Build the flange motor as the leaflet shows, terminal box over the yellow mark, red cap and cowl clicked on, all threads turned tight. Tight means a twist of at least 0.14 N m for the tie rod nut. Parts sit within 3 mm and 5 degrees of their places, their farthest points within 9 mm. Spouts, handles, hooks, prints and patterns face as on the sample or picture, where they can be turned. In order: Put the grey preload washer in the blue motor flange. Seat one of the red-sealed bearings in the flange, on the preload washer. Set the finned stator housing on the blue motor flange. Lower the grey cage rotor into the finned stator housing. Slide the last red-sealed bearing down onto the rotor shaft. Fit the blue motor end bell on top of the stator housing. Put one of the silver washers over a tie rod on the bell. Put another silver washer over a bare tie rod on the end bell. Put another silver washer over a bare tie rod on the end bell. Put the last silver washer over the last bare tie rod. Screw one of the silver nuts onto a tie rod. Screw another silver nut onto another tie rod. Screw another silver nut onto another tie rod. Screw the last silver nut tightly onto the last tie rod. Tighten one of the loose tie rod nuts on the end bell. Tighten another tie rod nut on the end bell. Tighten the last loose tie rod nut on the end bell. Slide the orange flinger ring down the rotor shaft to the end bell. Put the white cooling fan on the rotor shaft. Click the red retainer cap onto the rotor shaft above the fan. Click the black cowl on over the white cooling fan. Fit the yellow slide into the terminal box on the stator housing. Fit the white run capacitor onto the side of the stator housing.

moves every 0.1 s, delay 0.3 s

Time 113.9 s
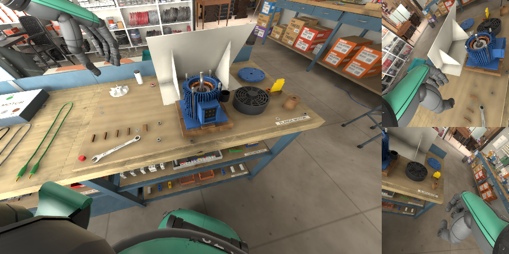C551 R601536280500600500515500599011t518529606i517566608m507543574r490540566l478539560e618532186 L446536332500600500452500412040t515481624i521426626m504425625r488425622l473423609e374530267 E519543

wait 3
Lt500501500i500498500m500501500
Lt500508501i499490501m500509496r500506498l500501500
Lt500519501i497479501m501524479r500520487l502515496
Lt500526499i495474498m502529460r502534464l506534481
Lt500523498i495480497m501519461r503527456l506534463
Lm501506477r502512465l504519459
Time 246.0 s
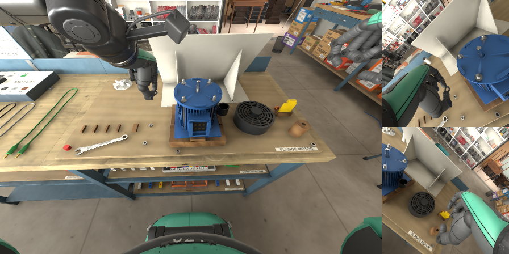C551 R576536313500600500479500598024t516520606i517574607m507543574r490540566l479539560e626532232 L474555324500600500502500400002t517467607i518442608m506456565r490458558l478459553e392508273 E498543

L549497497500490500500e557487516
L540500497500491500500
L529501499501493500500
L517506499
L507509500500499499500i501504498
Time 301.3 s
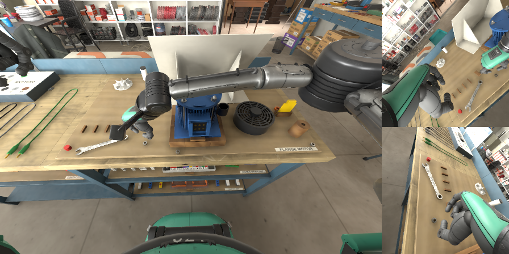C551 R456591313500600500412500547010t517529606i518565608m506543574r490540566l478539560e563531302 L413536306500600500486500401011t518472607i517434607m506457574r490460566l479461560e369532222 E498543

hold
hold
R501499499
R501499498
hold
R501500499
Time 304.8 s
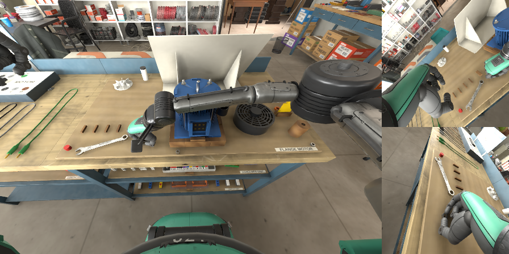C551 R456603312500600500406500534003t518533606i518559608m506543574r490540566l478539560e563539302 L413536306500600500486501401011t518472607i517434607m506457574r490460566l479461560e369532222 E498543

Rt501506498i501493497m500500497r500500497
Rm500500497r500500497l500500498
Rm500500497r500500497l500500498
Rt500507497i501492497m500500497r500500497l500500498
R501500500
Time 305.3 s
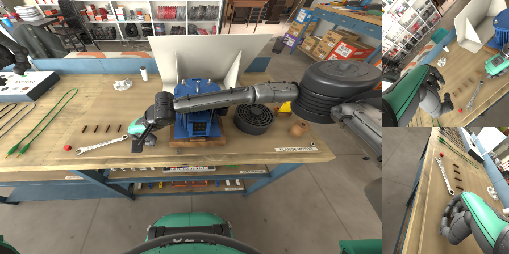C551 R456603312500600500406500534001t518535605i518558607m507543569r490540562l479539556e563539302 L413536306500600500486501401011t518472607i517434607m506457574r490460566l479461560e369532222 E498543

R501496500m500500497r500501498l500501498e500494500
R501491500
R500483500
R501478501t501507497m500501499r499501499l500501499
R502474504500497500500
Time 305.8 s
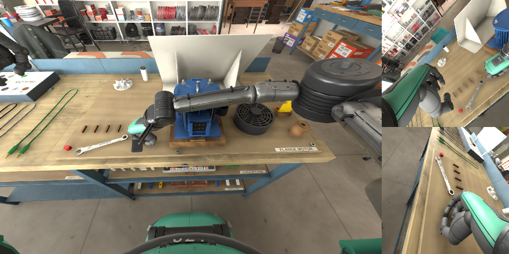C551 R456602312500600500406500534001t517535606i518558608m507543564r490540558l479540552e563537302 L413536306500600500486501401011t518472607i517434607m506457574r490460566l479461560e369532222 E498543

R503471507500494500500
R505465511500491500500m500501499r500501499l500501499
R507458515500489500500
R509453517500487500500e507486498
R513453519500486500500e506488498
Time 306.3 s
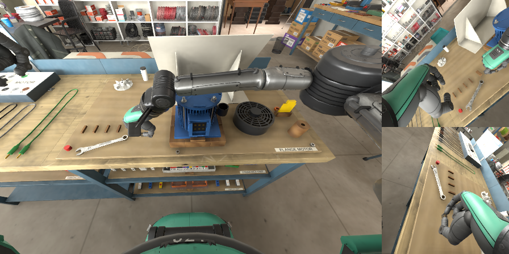C551 R457590314500600500404500529001t518534606i518558608m507544563r490541557l478541551e565533302 L413536306500600500486500401011t518472607i517434607m506457574r490460566l479461560e369532222 E498543

R519457522500486500500
R525461524500486500500
R531467526500485500500
R536473528500485500500
R538478528500486500500
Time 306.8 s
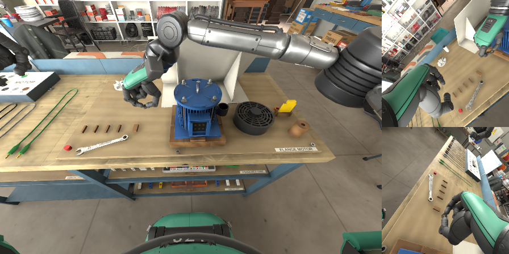C551 R466565325500600500400500503002t518534606i518558608m507545562r490542556l478542551e569527301 L413536306500600501486501401011t518472607i517434607m506457574r490460566l479461560e369532222 E498543

R539481527500487499500e504497499
R536484525500489499500e502495499
R530487521500490499500e498495500
R521493515500493500500e497498501
R513500509500495500500e498500501
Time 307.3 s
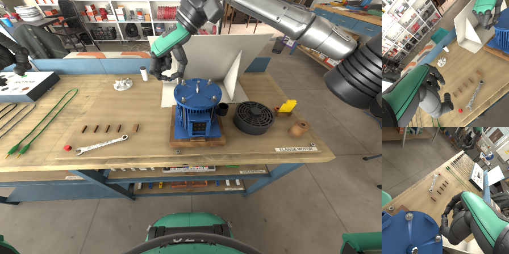C551 R483554338499600500402499480002t518534606i518558608m507545562r490542556l478542551e572527300 L413536306500600500486500401011t518472607i517434607m506457574r490460566l479461560e369532222 E498543

R507506505
R503508502500499499500
R501506500
hold
R500500500
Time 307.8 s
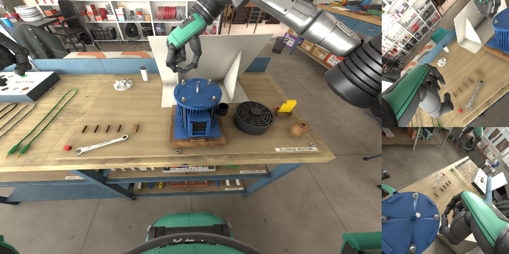C551 R491553345499600499404499471002t518534606i518558608m507545562r490542556l478542551e572527300 L413536306500600500486500401011t518472607i517434607m506457574r490460566l479461560e369532222 E498543

R500500500
hold
R498503498
R497506496
R497507496
R498507497
hold
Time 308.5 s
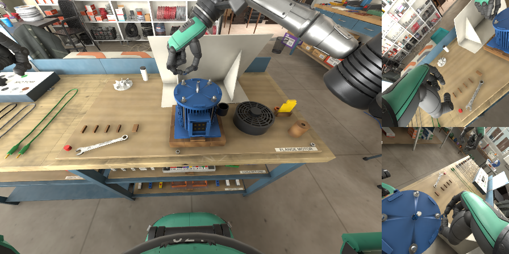C551 R491554344500600499404500470002t518534606i518558608m507545562r490542556l478542551e572528300 L413536306500600500486500401011t518472607i517434607m506457574r490460566l479461560e369532222 E498543

hold
hold
R500501500
R500503500
R500505500
R501505500
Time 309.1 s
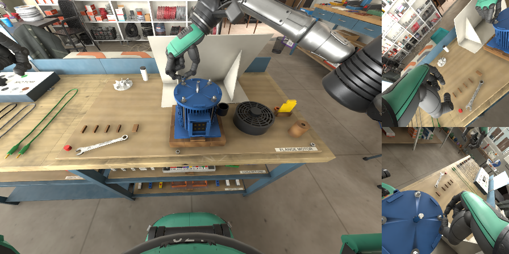C551 R490557343500600499404500471002t518534606i518558608m507545562r490542556l478542551e573529300 L413536306500600500486500401011t518472607i517434607m506457574r490460566l479461560e369532222 E498543

R501504500
R500503500t502508497i502492495r500501500
hold
hold
R501503499
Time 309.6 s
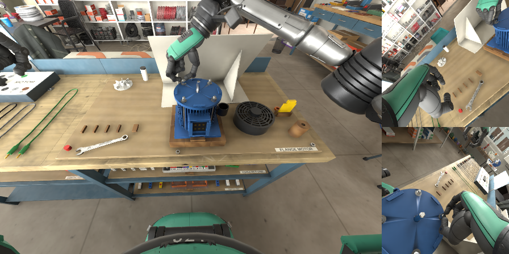C551 R490559343500600499404500471001t518535606i518558608m507545562r490542556l478542551e573530300 L413536306500600500486500401011t518472607i517434607m506457574r490460566l479461560e369532222 E498543

hold
R501503499500504500500t501509496i501490494
R501502500500522500500t502510496i502489494
R502502500500542500500e534492487
R503502500500552500500
R502501498500554500500t501511495i500488493
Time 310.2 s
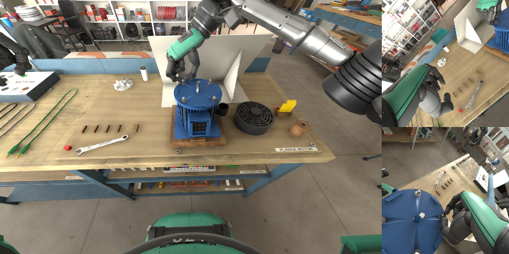C551 R490559343500600500403500476002t518535606i518557608m507545562r490543556l478542551e574530300 L413536306500600500486500401011t518472607i517434607m506457574r490460566l479461560e369532222 E498543

R502501498500553500500e514475489
R501502497500552501500
R500502497500553501500
R499502497500554500500t504512494i494489492e480475503
R499502497500554500500
